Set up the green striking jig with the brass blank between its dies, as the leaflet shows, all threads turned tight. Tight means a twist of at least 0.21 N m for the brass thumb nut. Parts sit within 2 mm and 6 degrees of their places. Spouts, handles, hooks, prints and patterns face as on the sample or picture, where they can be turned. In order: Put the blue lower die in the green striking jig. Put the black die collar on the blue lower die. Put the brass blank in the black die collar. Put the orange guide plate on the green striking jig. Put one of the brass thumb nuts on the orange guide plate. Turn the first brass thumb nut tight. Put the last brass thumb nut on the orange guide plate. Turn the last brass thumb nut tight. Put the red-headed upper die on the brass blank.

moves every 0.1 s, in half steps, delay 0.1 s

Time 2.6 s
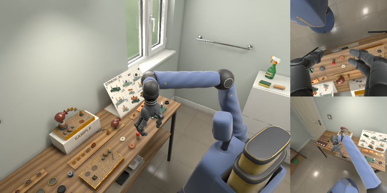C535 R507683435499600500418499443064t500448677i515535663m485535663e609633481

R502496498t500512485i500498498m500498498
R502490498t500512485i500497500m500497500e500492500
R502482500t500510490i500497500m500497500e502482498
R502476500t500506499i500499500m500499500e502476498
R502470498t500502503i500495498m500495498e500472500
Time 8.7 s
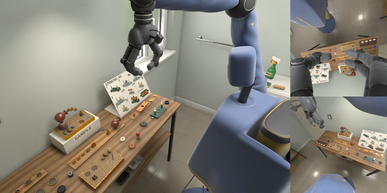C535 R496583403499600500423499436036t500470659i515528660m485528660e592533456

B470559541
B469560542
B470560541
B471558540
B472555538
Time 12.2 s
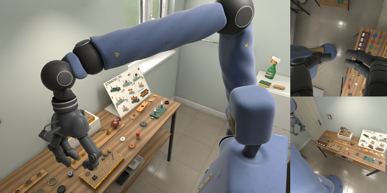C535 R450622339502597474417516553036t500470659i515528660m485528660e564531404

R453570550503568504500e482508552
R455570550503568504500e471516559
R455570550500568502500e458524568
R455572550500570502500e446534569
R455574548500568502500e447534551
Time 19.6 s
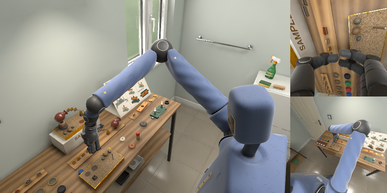C535 R420721437478598504569518430007t500485657i515514659m485514659e524591483

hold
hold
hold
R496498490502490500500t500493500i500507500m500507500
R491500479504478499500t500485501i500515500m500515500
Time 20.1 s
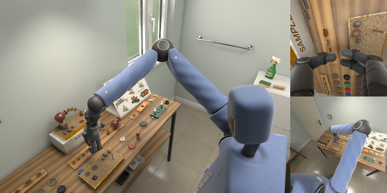C535 R420722437479598504569517430010t500483659i515516660m485516660e523590482

R485504470508460497500
R482506466512444496500
R482508464514436498500e472488452
R485510468514434498500t500499499e474486452
R485512468512432496500e474490452
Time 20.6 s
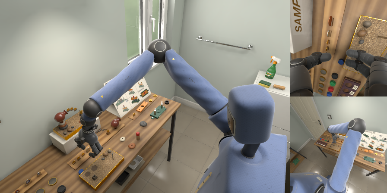C535 R415724429480598504593520470040t500468659i515530660m485530660e517587471

R483514468511432494500
R483514468511432492500e468514465
R483516468511434492500e468524477
R483520470509434492500e468518467
R485522470507432493500e466522467
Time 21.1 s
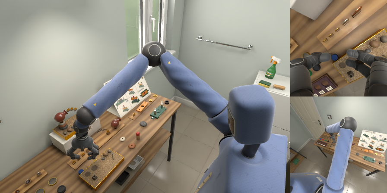C535 R411728421485599503593513534040t500468659i515530660m485531660e509589460

R485524470507432491500e463532472
R485530470506434487500e457544471
R485536472503436483500e452554467
R486538474501440484500e453562471
R491532483502454488500e463560486
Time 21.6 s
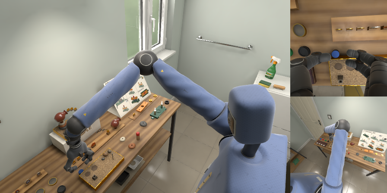C535 R406737414497600501556501583040t500468659i515530660m485531660e499599452

R496522490501470494500e473550498
R499510496500486498500e486530502
hold
hold
hold
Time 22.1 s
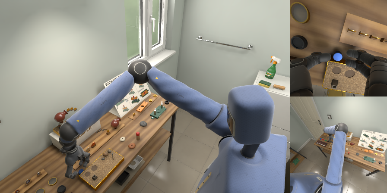C535 R406742412501600501539498592040t500468659i515530660m485531660e496605452

hold
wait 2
R502504498502496500500
R501512496502492500500
R501522494500492500500
R501526496500492500500t500505500i500496500m500496500e487532506
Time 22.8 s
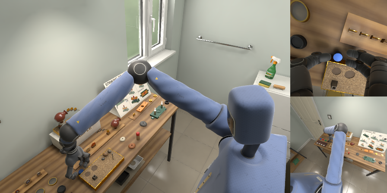C535 R405744412501600502536498593040t500468659i515530660m485531660e495606451

R502522500t500506500i500490500m500489500e487532508
R502516498i500494500m500490500
R502506498500500500500t500503500i500495500m500495500
Rt500502500i500496500
Rt500500499i500498499m500498499
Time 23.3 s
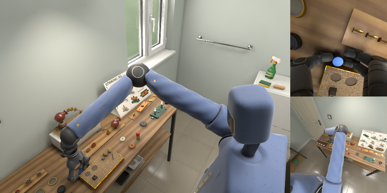C535 R406749412502600502533498594026t500474659i515523660m485522660e494610453

R500498498t500506496i500493497m500492497
Rt500512493i500490494m500487494
Rt500514493i500489495m500487494
Rt500514494i500490496m500484493
Rt500511497i500495500m500484494
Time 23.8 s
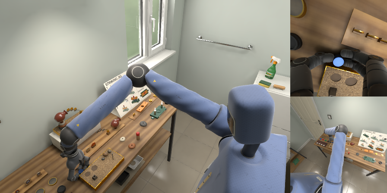C535 R406749412502600502533498594016t500478656i515511655m485521660e493610452

R502496498t500508498i500500502m500486495
R500488500t500504499i500504503m500488496
R498478500t500502499i500505503m500490496
R498464500500502500500t500501500i500505502m500491496
R498456502500508502500t500501500i500504502m500492497
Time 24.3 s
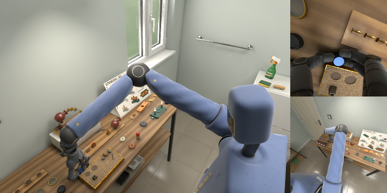C535 R405746412502600502534498594018t500477658i515512658m485521661e494608452

R503454506497528509500t500501500i500504501m500493497
R510456511494550515500t500500499i500503501m500494497
R519454517493562519500t500501499
R526454520491568518500t500501499i500502501m500496498
R534456523488570516500
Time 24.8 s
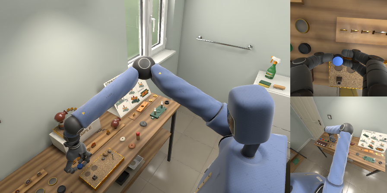C535 R407734415490599499567507574022t500474659i515517659m485520661e505605470

R539458526486570514500
R545460527485568510500t500503499m500496498e557504578
R549460529485568508500i500499500m500495498e556502570
R551462528483568509500e558506570
R553464530481568507500t500504499
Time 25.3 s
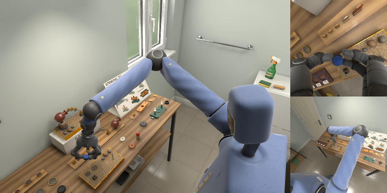C535 R419723423476597497596524517022t500474659i515518660m485520661e521605492

R558468533478570504500t500503499
R560470535476568502500
R560474535474566502500e574524571
R561476537470564501500t500502499e583528574
R559478537464562500500e594540580
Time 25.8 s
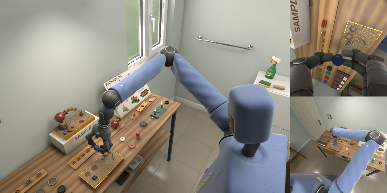C535 R434716433469595493584524451021t500474659i515517660m485520661e541610511

R559482539459560498500e602554583
R557486537455556499500m500496498e613564583
R554486534453552499500
R554488534449550500500i500501500
R554490532447548498500
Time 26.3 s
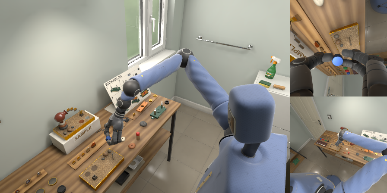C535 R450712443460588475545495411022t500474659i515517660m485520661e572627532

R554492532445546499500
R551492530443544499500m500495498e647586543
R551494530443544499500t500503499i500499500
R551496530441542499500
R551498530439540498500
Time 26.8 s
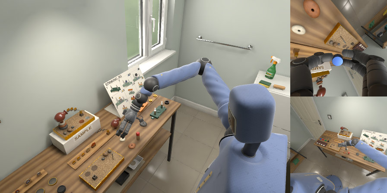C535 R464710452445570454505448415022t500474659i515517660m485520661e610649543

R551500530439540498500
R551500530439538500500
R551504530439536500500e639552482
R549506531439536498500t500502499m500496498
R548508531437536498500i500501500
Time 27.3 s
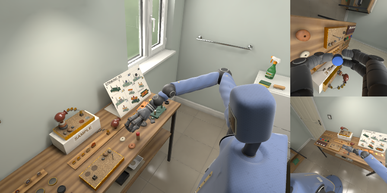C535 R477710461427542446479411460022t500474659i515517660m485520661e646665540

R548510533437536498500
R548512535439536500500
R544516535439538500500t500503499
R542520536437538498500t500504498i500499499m500496498
R536524537439536498500m500495498
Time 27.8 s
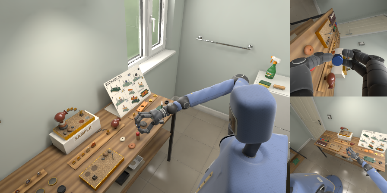C535 R490713471410515459473407525022t500474659i515518660m485519660e670671532

R534530537439536498500
R530536536439538498500t500504499i500499500
R525544532439538496500
R519550529439536496500t500505499e483524505
R512552526439536498500t500504499e467532511
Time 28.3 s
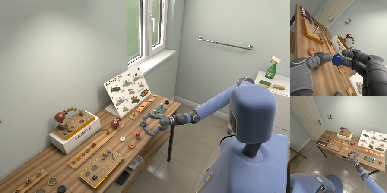C535 R498723483401502487489439578021t500474659i515516659m485519661e674675530

R507552519443534499500
R504554514447530500500t500503499i500501500m500495498
R499544508458524503500t500502499m500496498
R494536503468520503500i500501501
R493526497482512501500
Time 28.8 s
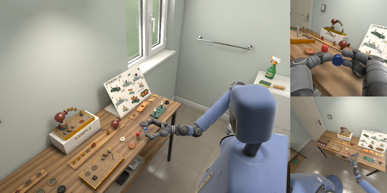C535 R500737489401502513513483598022t500474659i515517659m485520661e663687533

R497518494t500502499
R499508494
hold
hold
hold
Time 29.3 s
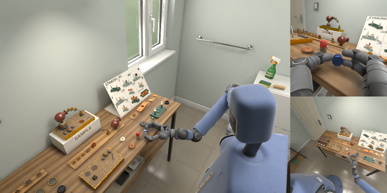C535 R499741489401503517516488598022t500474659i515517660m485520661e660689533

hold
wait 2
R500500498
R500506498
R500512498
R500514498
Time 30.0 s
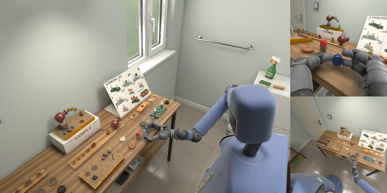C535 R499743489401503516516488598022t500474659i515517660m485520661e660690533

R502512498
R501508496t500502499m500497499
Rt500501500m500499500
Rt500499500i500501500m500501500
R500498498t500497500i500503500m500502500
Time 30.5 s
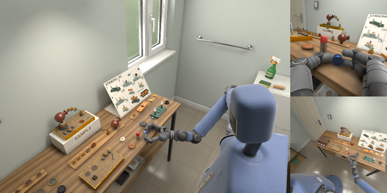C535 R499745488401503516516488598023t500474659i515517660m485521661e659692533

Rt500496500i500504500m500503500
Rt500495500i500505500m500504500
Rt500495499i500510500m500510499
Rt500498499m500510499
Ri500506500m500508499
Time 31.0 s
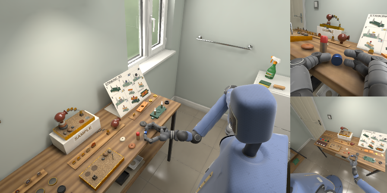C535 R499745489401503516516488598038t500467658i515527660m485529660e659692533

Rt500501500m500501500
Rt500501500m500498500
hold
hold
R501496496
R501496494t500504500i500496500m500496500
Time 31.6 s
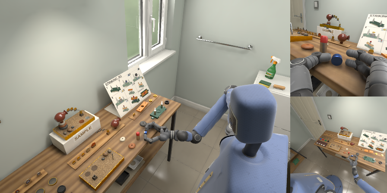C535 R499745489401503516516488598039t500469658i515529660m485530660e659692533

Rt500510500i500495500m500490500
Rt500506500i500495500m500495500
Rt500499500i500495500m500495500
Rt500495500i500495500m500501500
Rt500500499i500498499m500498499
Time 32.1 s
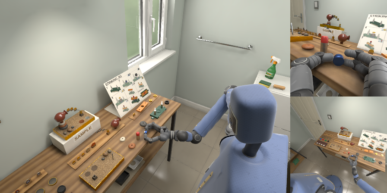C535 R499745488401503516516488598027t500474658i515523660m485523660e659692533

Rt500510496i500494497m500492497
Rt500517492i500489494m500486494
hold
Rt500511496i500493498m500486495
Rm500484494
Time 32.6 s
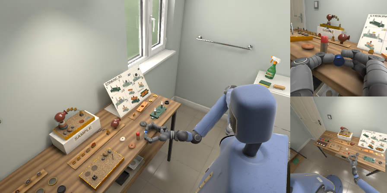C535 R499745488401503516516488598016t500479655i515512655m485523660e659692533

R502492498t500509497i500499501m500486494
R502488500t500506498i500501501m500487495
R509486509t500504499i500503502m500489496
R517490519t500502499i500505502m500491496
R521494527t500501500i500505503m500492497
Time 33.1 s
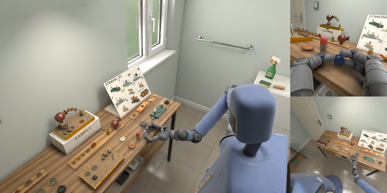C535 R501743490401503517516488598017t500479657i515512656m485523661e662689533

R523496529t500500501i500505502m500493497e529470493
R521500527t500500501m500494498
R518502523i500503501m500495498
R512506512t500501499
R505508503t500502498m500495498
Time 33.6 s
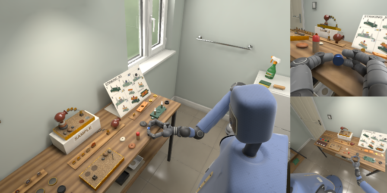C535 R506744497401503516516488598022t500475660i515518659m485522661e668683531

Rt500503498i500499500m500494498
R500500498m500495498
Rt500501500i500499500m500499500
Rt500499500i500501500m500501500
Rt500497500i500503500m500503500
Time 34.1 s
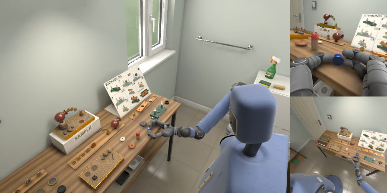C535 R506745498401503516516488598022t500475659i515518659m485522661e668684531

Rt500496500i500505500m500504500
Rt500495500i500506500m500505500
Rt500495500i500508501m500508500
Rt500497500i500507501
Rt500499500m500506500
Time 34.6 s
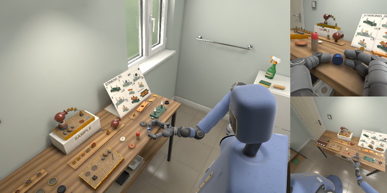C535 R506745498401503516516488598036t500469659i515526660m485528661e668684531

Rm500503499
Rt500501500m500501499
Rm500498500
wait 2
R500488498
R502478498m500499500
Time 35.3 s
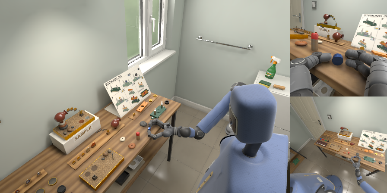C535 R506745498401503516516488598038t500469659i515529660m485530660e668684531

R502468498502498500500
R502464498506494499500
R499466496519482493500
R499468494534470486500
R503472493545462481500
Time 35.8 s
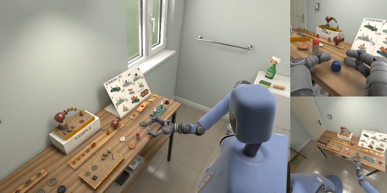C535 R506737497400505508507478597038t500469659i515529660m485530660e677675528

R505476495549458480500
R506480499551454480500
R506482499551454478500
R506484499551454478500
R506488501551454480500
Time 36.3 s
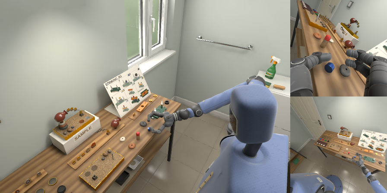C535 R507732496406526477465440572038t500469659i515529660m485529660e688665523

R505490503549454480500
R503492504549452478500
R498494502547452476500
R496494503547452476500
R494494503549452476500e408496543
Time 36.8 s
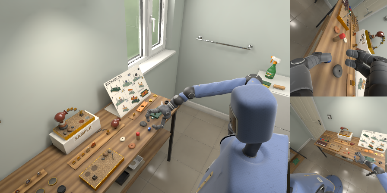C535 R508732497428557459433428519038t500469659i515529660m485529660e676665529

R492496503547452476500
R490498502546452474500
R490502502546450474500
R488504500546450474500e360470539
R488506498546448474500e353468532
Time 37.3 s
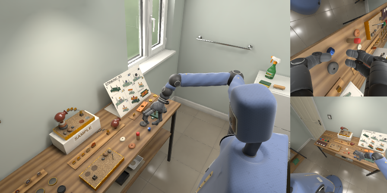C535 R507733498461585465425448459038t500469659i515529660m485529660e645661540

R489508496546448472500e350462524
R489512494542450473500
R491512493537456478500e375454504
R495510493529464481500e400430496
R497508492524472484500e419420491
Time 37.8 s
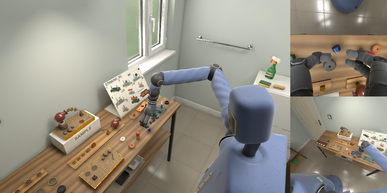C535 R506737498491599488446484417038t500469659i515529660m485529660e612648543

R499508494516480487500e442446491
R499508496511488492500e463474494
Re486492498
hold
hold
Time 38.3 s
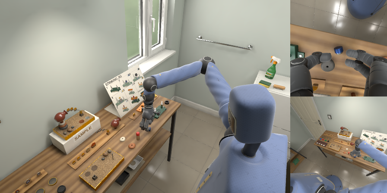C535 R505740498499600498456498410038t500469659i515529660m485529660e603640542

hold
hold
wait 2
R502502498e500498498
R501510496e500494498
R501518494e497486496
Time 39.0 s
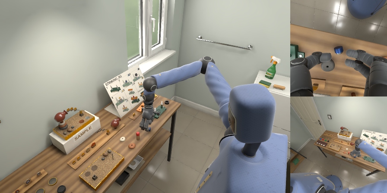C535 R506740498500600498456498410038t500469659i515529660m485529660e603639541

R501526494e497482496
R499526496500500500500e495484497
R502524498t500504500i500496500m500496500e493494497
R502518498t500505500i500495500m500495500e498496498
R501512496i500495500m500495500e502494500
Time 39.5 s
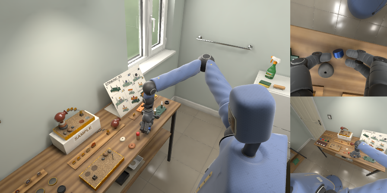C535 R506747498500600498456498410034t500471659i515527660m485528660e601635540

Rt500503500i500495500m500495500
R500498498t500503500i500495500m500495500
Rm500496500
Rt500501498i500498499m500498499
Rt500507495i500493496m500494496
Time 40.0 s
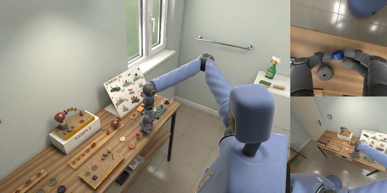C535 R505749498500600498456498410024t500475659i515522660m485521660e601634540

Rt500513492i500488494m500490494
Rt500513493i500488494m500490495
Rt500512495i500486494m500492498
Rt500509497m500497500
Rt500507499i500486495m500500502
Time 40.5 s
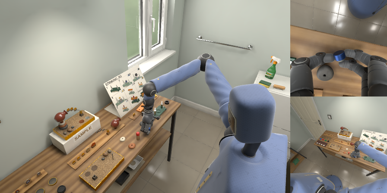C535 R505749498500600498456498410014t500480656i515523660m485510655e601634540

R502492498t500503500i500489496m500504503
R502482498t500501501i500490496m500505503e506484497
R502478498500496512500t500500501i500492496m500505502e543486501
R502480498501490532500i500493497m500504502
R506484499501488544500t500501499m500504501
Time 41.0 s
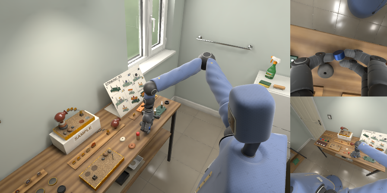C535 R505746498493600498458495409019t500477659i515522661m485514658e610633541

R508488501500490551500t500501499i500495498m500503501
R504490499500490553500t500501499i500496499
R502492500500492553500t500501499m500502501
R502494498502492552500
R502494498504494552500t500502499i500496498m500501500
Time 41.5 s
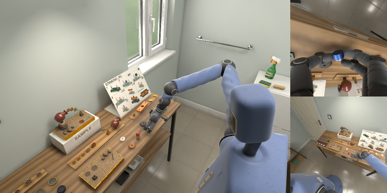C535 R505744498451587496473481406022t500475659i515521661m485518659e650651539

R502492498505496554500t500503499i500495498m500499500
R502494498507498554500t500504498m500498499
R502494498508500551500t500505498
R502498498508502547500i500495497
R502498498509504543500i500494498m500499500
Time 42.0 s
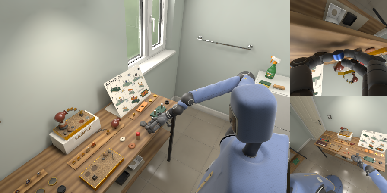C535 R504743498418557499485477404021t500476659i515521661m485517659e677665529

R502500500510506537500
R502504500509506529500
R502504500505504519500
R502500498504502510500t500503499i500495497
Rm500501500
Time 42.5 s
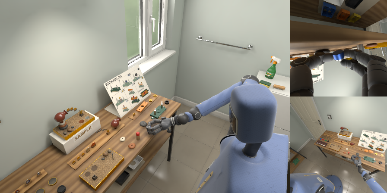C535 R504743498407535506487481403020t500476659i515521661m485516659e679668528

Rt500502499
Ri500496498
hold
Rt500503499i500495498
Rt500504499m500499500
hold
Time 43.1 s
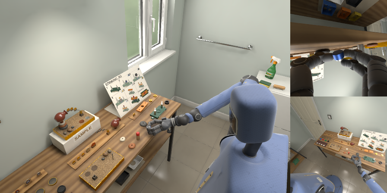C535 R504743498406534506487481403021t500475659i515521660m485517659e679668528

hold
R500502498
R500508498
R500510498t500503499m500501500
R500508498t500502499i500496499
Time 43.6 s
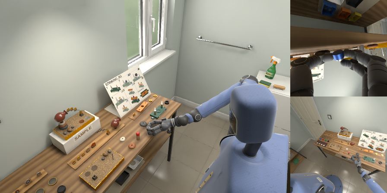C535 R504745498406535506487481403020t500476659i515521660m485516659e678668529

Rt500501500i500499500m500501500
Rt500499500i500501500
Rt500498500i500502500m500502500
Rt500497500i500503500m500503500
Rt500495500i500504499m500505500
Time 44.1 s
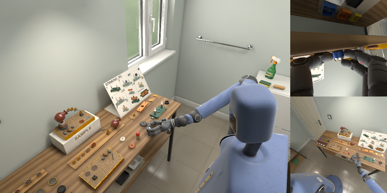C535 R504746498406535506487481403025t500473660i515523661m485519659e677669529

Rt500494499i500507499m500510500
Rt500496499i500505500m500509501
Rt500499499i500503500
hold
hold
